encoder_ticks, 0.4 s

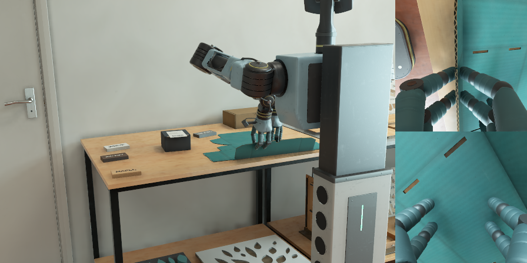R joints 75 23 -92 81 76 -79 -82, 511 -74 31, 4 1 -100, -78 62 -2, 67, tips 18 -42 131, 19 42 131, -19 41 131, -19 -41 131. L joints 106 20 -125 117 -110 59 100, 416 48 59, 29 -2 -96, 95 -5 29, 0, tips 19 3 129, 19 -10 129, -19 -9 130, -19 4 129. Torso joints 691. Base. Camera -1174 869 545, 92 -32 -23, -33 -94 -3
2904,2313,999,2973,2912,1155,1119,67,18,-42,131,19,42,131,-19,41,131,-19,-41,131,3250,2278,627,3381,800,2717,3185,0,19,3,129,19,-10,129,-19,-9,130,-19,4,129,691,0,0,2048

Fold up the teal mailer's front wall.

2921,2320,971,2997,2941,1152,747,68,18,-42,131,19,42,131,-19,41,131,-19,-41,131,3303,2315,653,3439,842,2744,3172,7,19,9,130,19,-15,129,-19,-15,131,-19,10,130,690,0,0,2048
